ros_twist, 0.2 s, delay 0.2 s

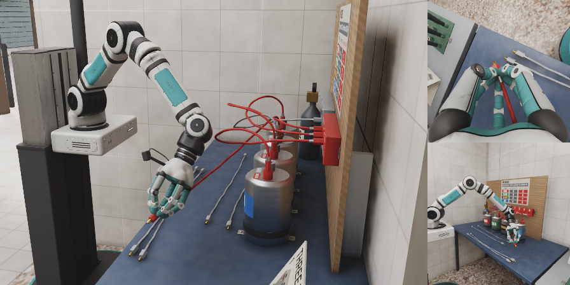R 499 -437 132, -31 -55 -78, 38 68 -63, 12, tips 0 -12 145, 11 -4 146, 9 11 146, -9 12 146, -12 -4 146. Base. Camera 867 -1380 635, -21 93 -29, 97 23 0

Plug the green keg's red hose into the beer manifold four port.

twist: {linear: {x: -0.024, y: 0.078, z: 0.045}, angular: {x: 0.04, y: -0.31, z: -0.38}}
gripper: {position: 0.000}
thumb: {thumb_x: 0.000, thumb_y: 0.000, thumb_z: 0.000}
index: {index_x: 0.000, index_y: 0.000, index_z: 0.000}
middle: {middle_x: 0.000, middle_y: 0.000, middle_z: 0.000}
ring: {ring_x: 0.000, ring_y: 0.000, ring_z: 0.000}
little: {little_x: 0.000, little_y: 0.000, little_z: 0.000}
cmd_vel: {linear: {x: 0.000, y: 0.000}, angular: {z: 0.00}}
